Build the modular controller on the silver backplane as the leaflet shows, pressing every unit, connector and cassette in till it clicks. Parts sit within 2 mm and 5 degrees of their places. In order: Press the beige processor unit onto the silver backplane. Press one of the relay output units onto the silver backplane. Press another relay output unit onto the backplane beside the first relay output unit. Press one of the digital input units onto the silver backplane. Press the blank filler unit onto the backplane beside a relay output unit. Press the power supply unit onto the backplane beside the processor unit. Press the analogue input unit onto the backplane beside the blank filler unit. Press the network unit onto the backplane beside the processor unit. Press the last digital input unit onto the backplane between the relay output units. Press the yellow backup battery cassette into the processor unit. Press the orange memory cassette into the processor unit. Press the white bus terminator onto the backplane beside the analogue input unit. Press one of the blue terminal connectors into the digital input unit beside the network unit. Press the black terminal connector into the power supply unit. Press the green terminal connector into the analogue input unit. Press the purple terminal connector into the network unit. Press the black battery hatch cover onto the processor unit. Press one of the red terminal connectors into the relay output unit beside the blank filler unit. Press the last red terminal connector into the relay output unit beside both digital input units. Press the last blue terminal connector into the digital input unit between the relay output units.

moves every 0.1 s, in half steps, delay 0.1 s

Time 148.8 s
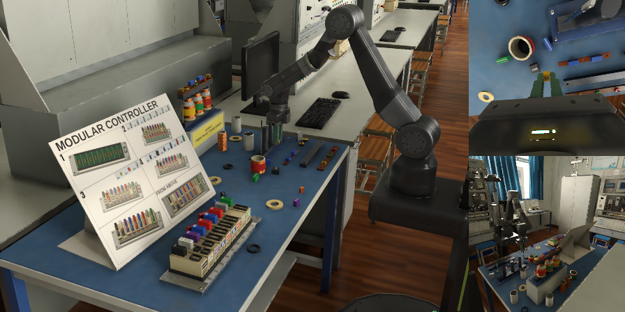C524 R539693709500600500552500586013e586572663

R460480384500496500500
R458494381
R458500379498498500500
R460500380
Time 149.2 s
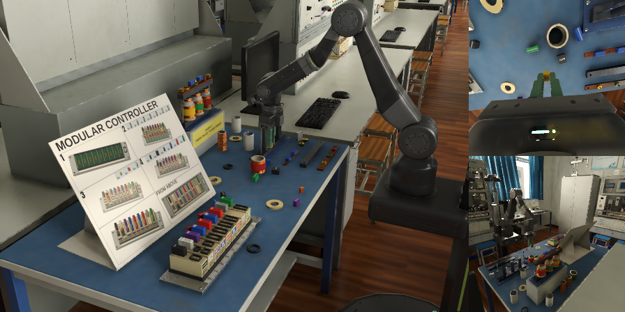C524 R531689688500600501550499586013e587567649

R460500380500498502500
R458500379500498502500
R458500379498496500500
R458500381
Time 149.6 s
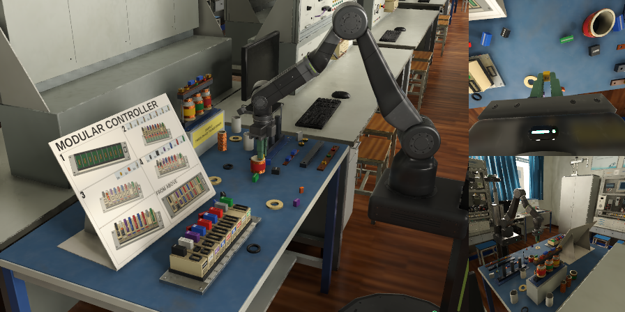C524 R521689659500600501549499587013e584567637

R460502382
R460502382500498502500
R460502382
R460502382498498501500
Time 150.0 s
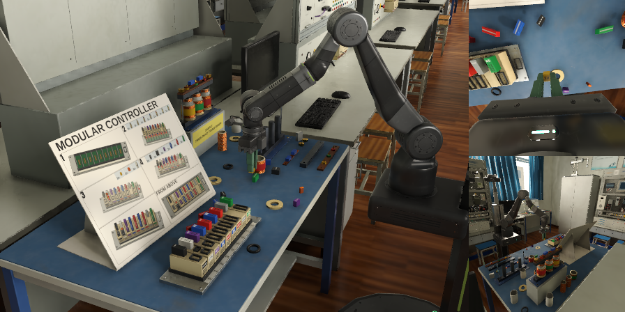C524 R513690637500600501547499588013e580569624

R460504382498496501500
R460504382
R460504382500498500500
R460506382
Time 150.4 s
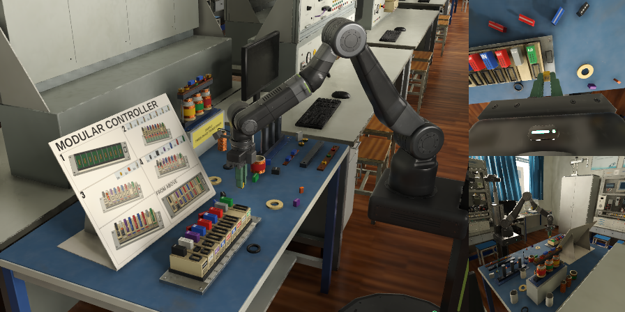C524 R502691608500600500546500589013e576574612

R462508382498498500500
R461508384498496501500
R460508384
R460508382
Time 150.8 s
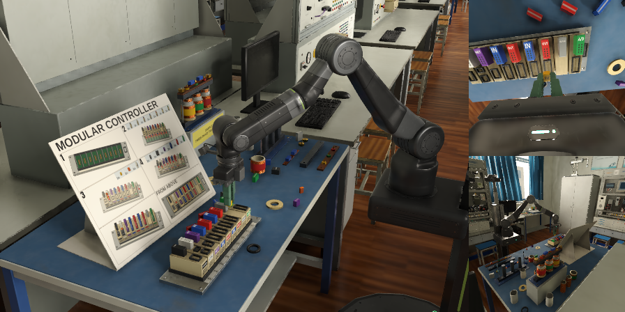C524 R494693586500600500544500590013e571583598

R460510382500498500500
R461512384
R462512390498496501500
R466510400
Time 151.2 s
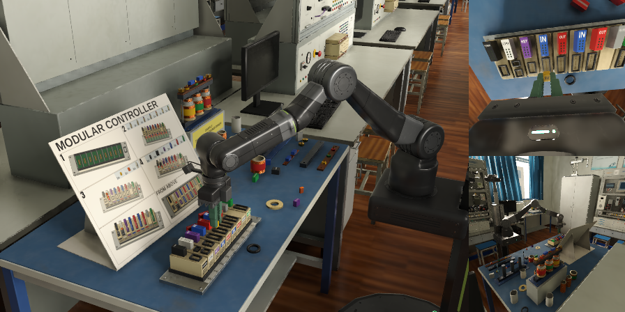C524 R484696557501600501543499590013e565597585

R476506427
R487504458
R494498480
R498498491
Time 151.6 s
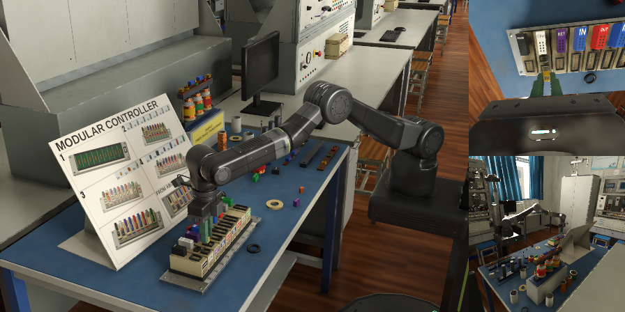C524 R479697543500600500542500591013e562610576

hold
hold
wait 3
R503496503
R505496503
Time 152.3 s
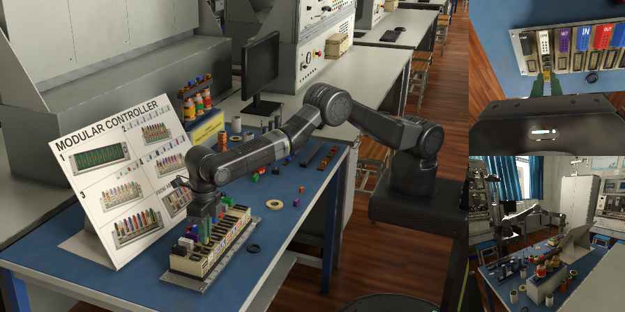C524 R479697543500600500542500591013e561611576

hold
hold
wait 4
R502508500
R502518500
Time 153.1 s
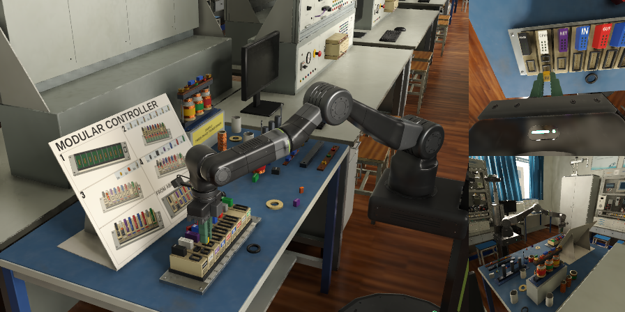C524 R479697543500600500542500591013e562610576

R501522502
R501520502
R502518500
R502516500
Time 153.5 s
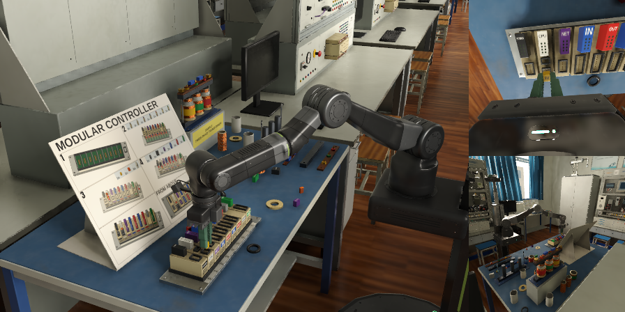C524 R479702543500600500542500591013e561612575

R502512500
R502510500
R504510501
hold
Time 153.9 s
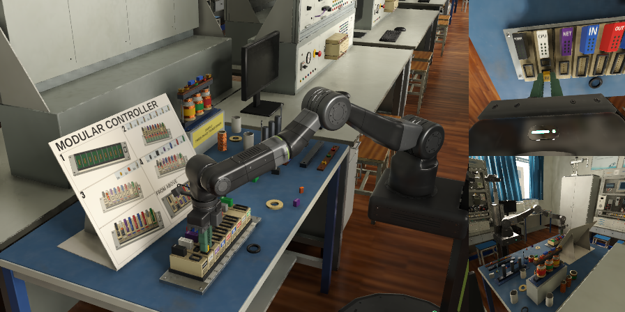C524 R479704543500600500542500591012e560614575

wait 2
R501500502
R501498502500500500510
R502498500500500500508
hold
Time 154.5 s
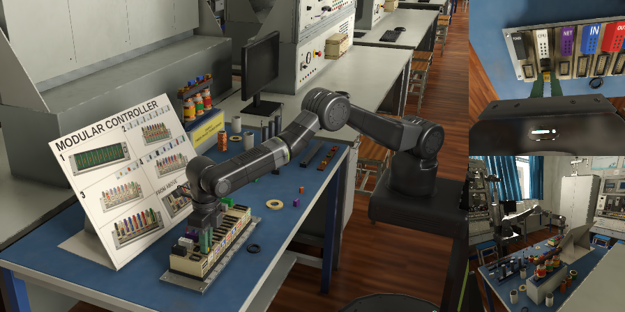C524 R479705543500600500542500591012e560614575

hold
hold
hold
R503480503
R506458508
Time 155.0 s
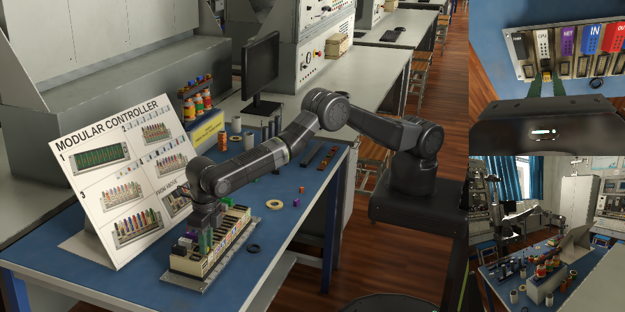C524 R479705543500600500542500591020e560614575

R519432525500506500500
R534422549500512500500
R554440578500514500500
R569474598500514500500
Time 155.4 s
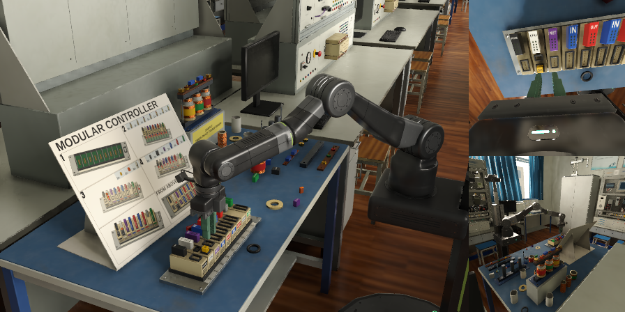C524 R482693548500600500546500589020e564602579

R577494609500516500500
R577498610500516498500
R577498610500516498500
R575500608502516500500
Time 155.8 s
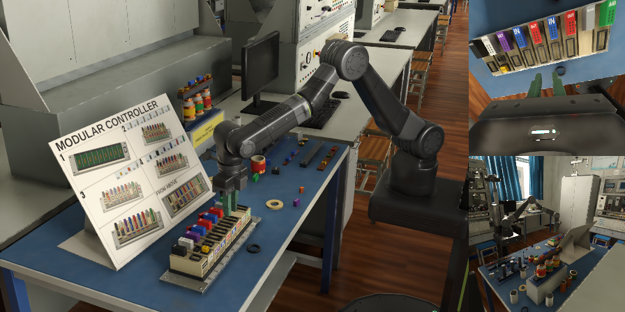C524 R495690567499600499554501584020e574583592

R577500609502514500500
R577500610500514498500
R575498610500516498500
R575498610502516500500
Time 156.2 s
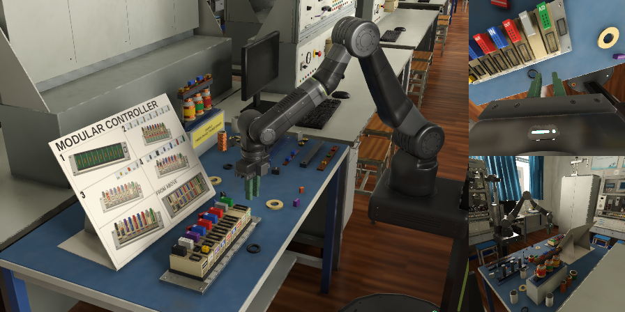C524 R513690593500600500564501577020e583571604

R577500609502516500500
R577500610500516500500
R575500610500516498500
R575500610500516498500
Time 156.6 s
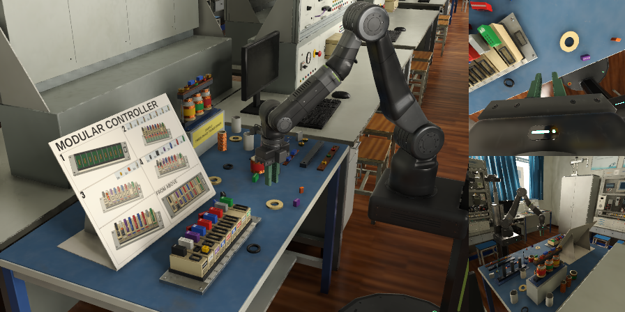C524 R529691617499600500573501568020e592563615

R575500610502514500500
R575500610502514500503
R575506608502516499500
R572518603500516498500
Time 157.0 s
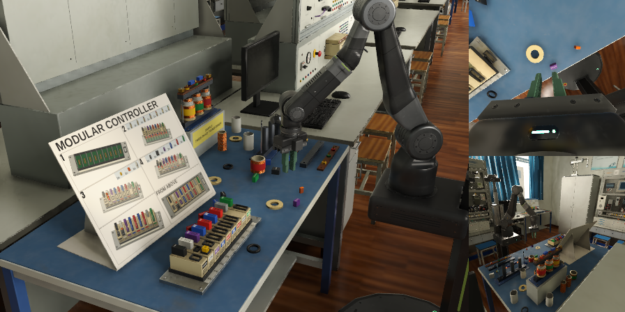C524 R545691640499600500580501560020e599558626

R555550583500514500500
R536578556502510500500
R518574527502506499500
R506548508
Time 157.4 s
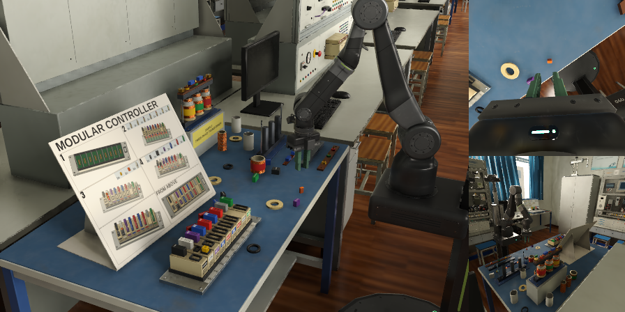C524 R557698657499600499586501552023e595560636

R502524500
R500512500
hold
hold
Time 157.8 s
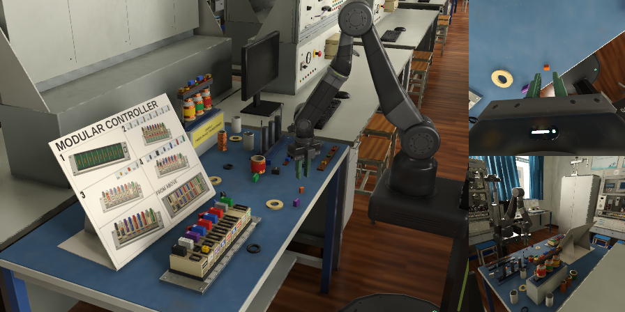C524 R558708659500600500587500550023e588564637

hold
hold
hold
R502500499
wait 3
R500508498
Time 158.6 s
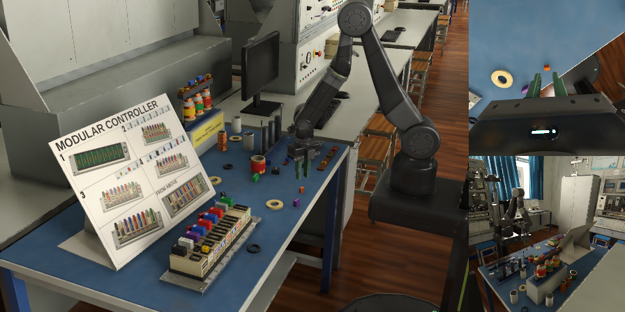C524 R558708659500600500587500550023e588564637

R502520499
R502534500
R502540500
R502538499500502500500
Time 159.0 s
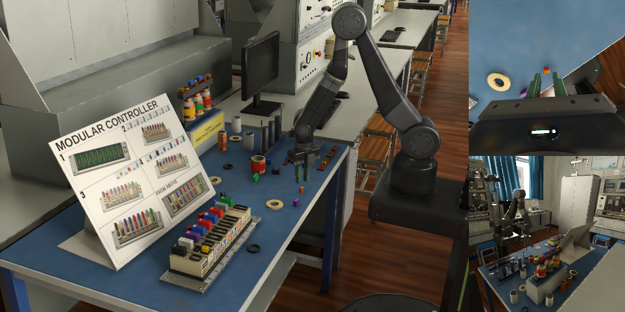C524 R558714659500600500587500550023e584567638

R502530499
R502524500
R502520500
R502512500
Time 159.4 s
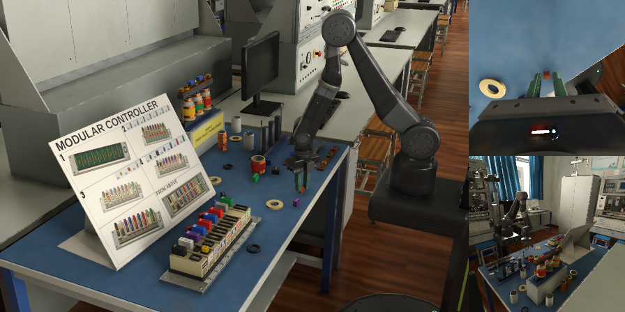C524 R558720658500600500587500549023e577572639

hold
hold
R502498500500500502476
hold
hold
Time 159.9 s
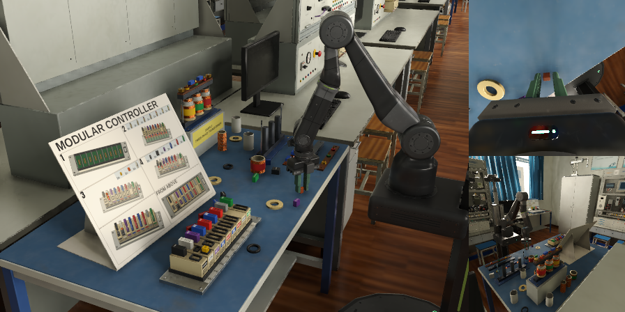C524 R558721659500600500587500549023e575574639

hold
hold
hold
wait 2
R500482498
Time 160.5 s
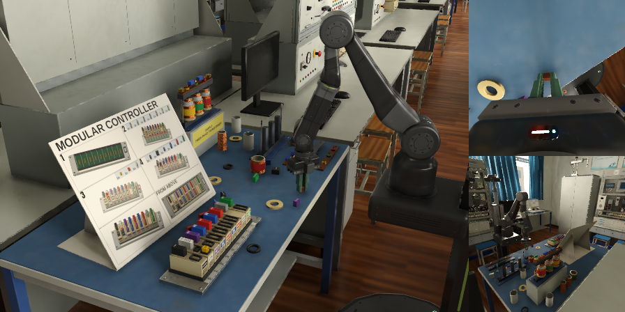C524 R558721659500600500587500549013e575573639

R500462498
R502428499
R502400499
R494384488500496500500
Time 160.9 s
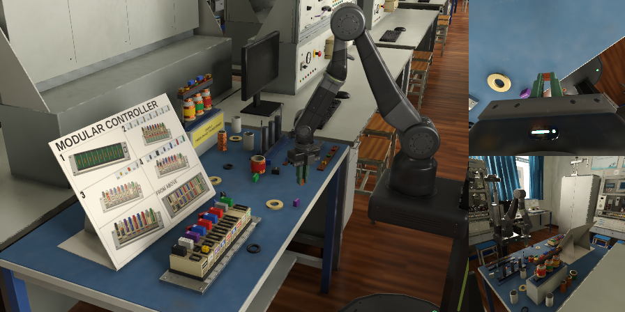C524 R558710658499600500587501549013e583567638

R482388473500492498500
R459420445500488498500
R439454418500486500500
R427482401500484500500
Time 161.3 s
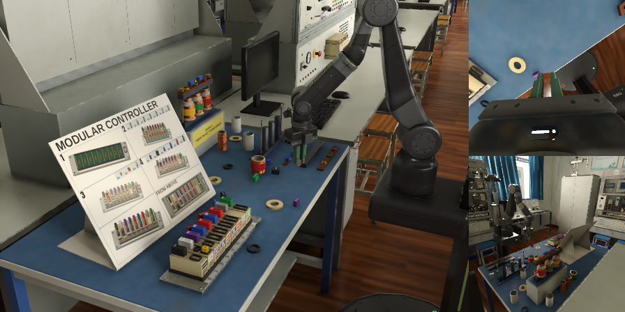C524 R552690650500600500584500555013e602556632

R423496398498484500500
R423502398498484500500
R423502398498484500500
R424502396498484501500
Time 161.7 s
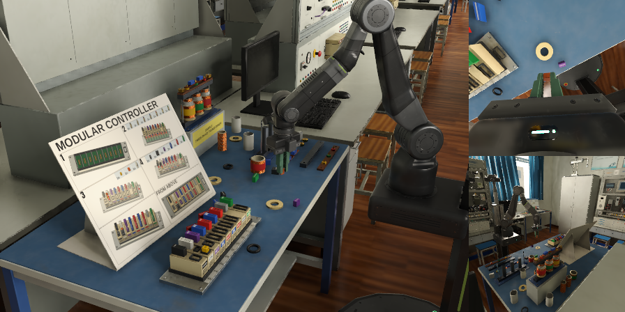C524 R535689629500600501577499564013e597559622

R424502396498486501500
R424504396500486502500
R425506398500484500500
R425506398498484500500
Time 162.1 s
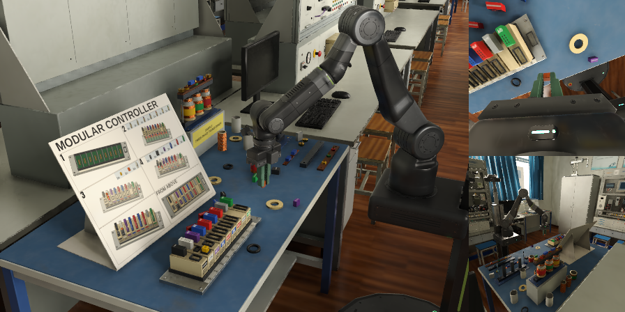C524 R519689607500600501569499572013e587566611

R425506400498484501500
R425508400500484502500
R425510398500484502500
R425510398498484501500
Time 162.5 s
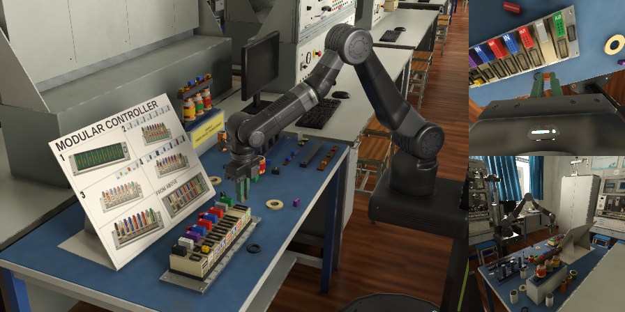C524 R504691588500600501561499579013e577576600

R427510401498484501500
R427512401500486500500
R427514401500486500500
R430516405500486502500
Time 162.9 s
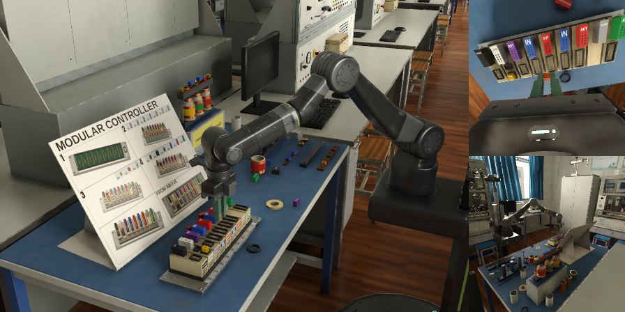C524 R486694563501600501551499586013e567592588

R438514416498486501500
R456510440498490501500
R475504465500494502500
R488498483
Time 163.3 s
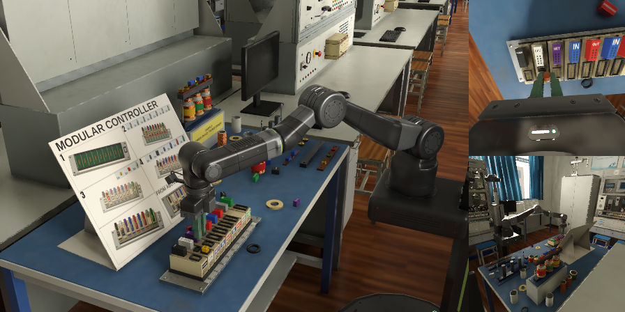C524 R474697547500600500543500590013e559613578

R494498490
hold
hold
hold
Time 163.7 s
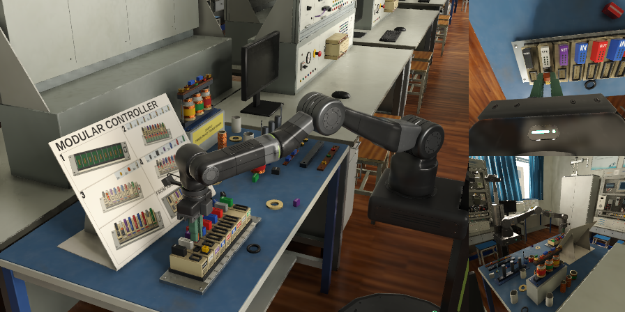C524 R472697545500600501542500591013e557618576

hold
hold
R503496503
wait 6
R504508501500498500500
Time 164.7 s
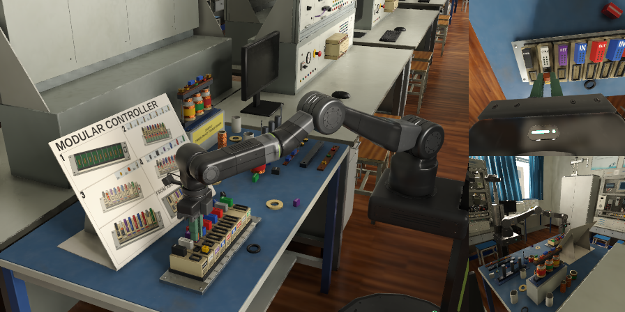C524 R472697546500600500542500591013e558617577

R504516501
R504522501
R504522501
R504518501
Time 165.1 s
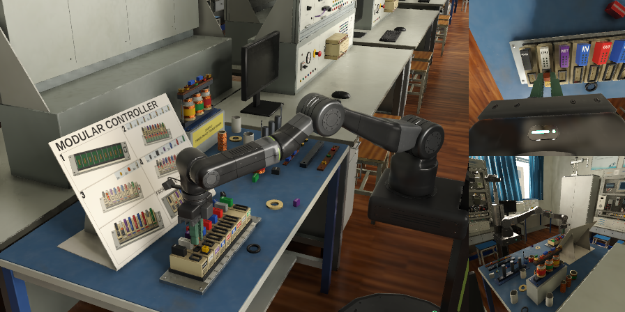C524 R472701546500600501542499591013e557618576

R504514501
R501512502
R501512502
R501510502
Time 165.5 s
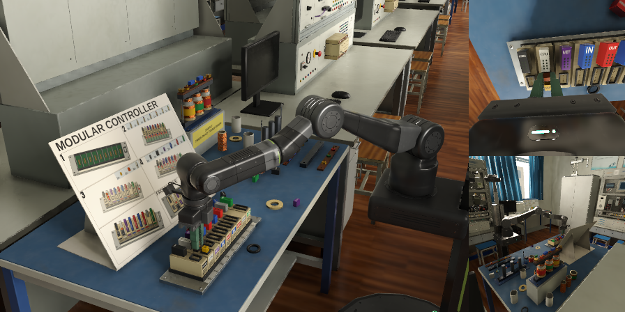C524 R473704546500600500542500591013e557620576

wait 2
R504508501
R504514501
R504518501
R504522501
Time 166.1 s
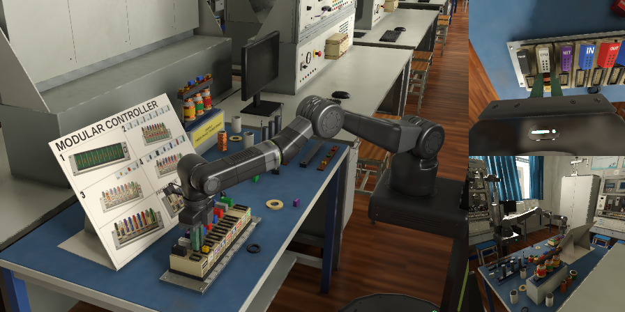C524 R473705546499600500542500591013e557620576

R503522503
R503520503
R503510503
R503500503500500498510
R503498503500500500508
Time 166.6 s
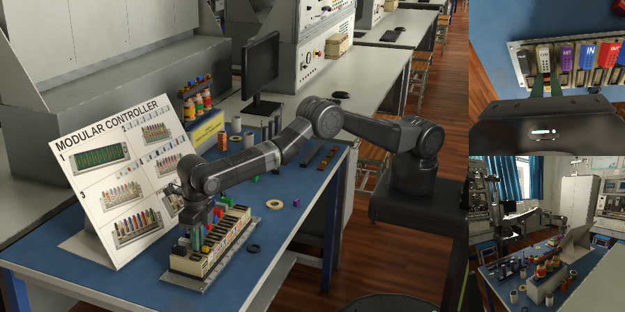C524 R472705546500600500542500591013e557620576

hold
hold
hold
hold
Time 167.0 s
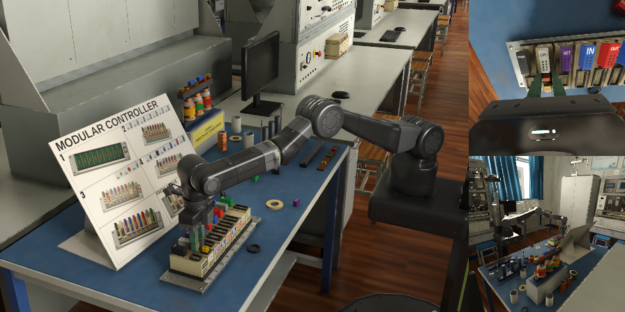C524 R473705546500600500542500591021e557620576

hold
hold
R502482500
R505462505500502500500
R513436524500510500500
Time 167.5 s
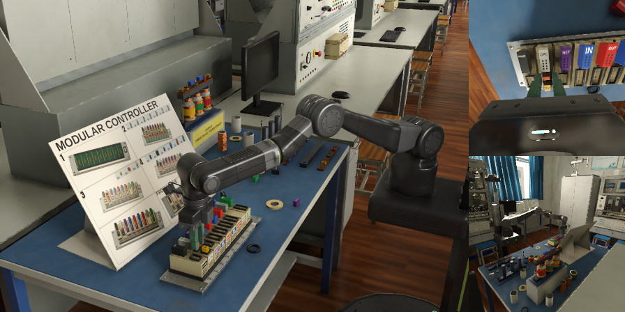C524 R473704546500600500542500591021e557619576

R522424548498518500500
R533440580498522500500
R543470605500524498500
R549490616500526498500
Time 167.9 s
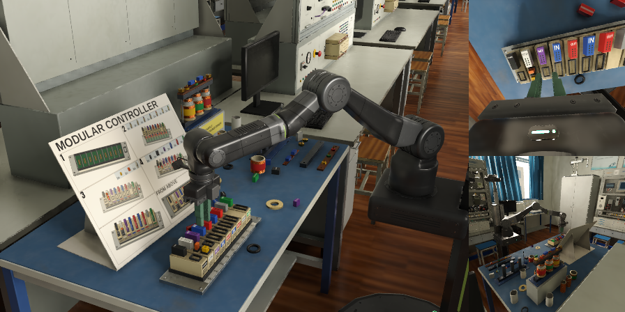C524 R476691556500600499551501586021e561604583

R551496617500528500500
R551498617500528500500
R551498617500526498500
R551498617500526498500
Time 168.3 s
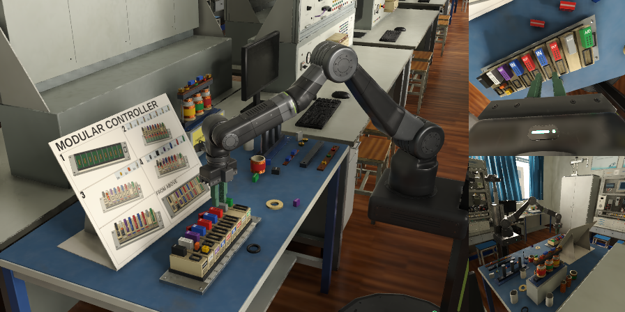C524 R488690583500600499570501572021e567587596

R551498617500526498500
R550498619500526500500
R548498618500526500500
R549498616500526500500
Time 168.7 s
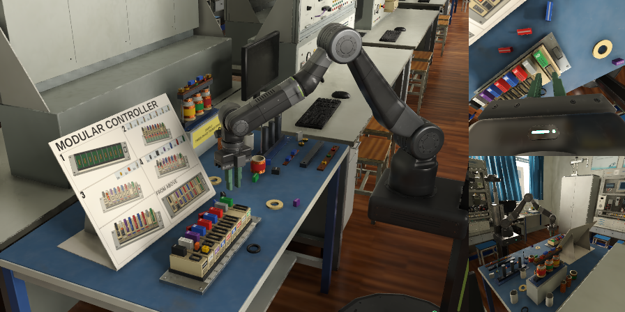C524 R498690609501600498582500557021e573577609

R549498616499526498500
R551500617499526498500
R551500617500526500500
R549498616500526500500
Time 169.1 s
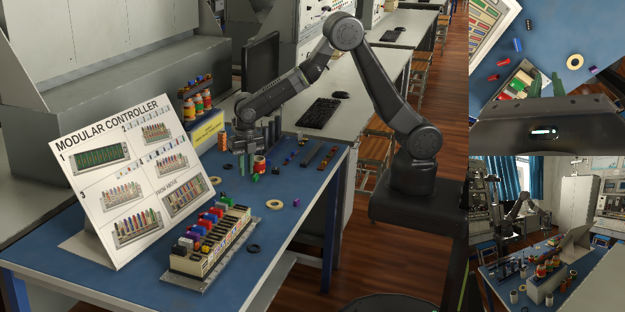C524 R509690633501600497592500540021e577572622

R548496618500526500500
R548500618500526500500
R551500617500526498500
R549500616500526498500
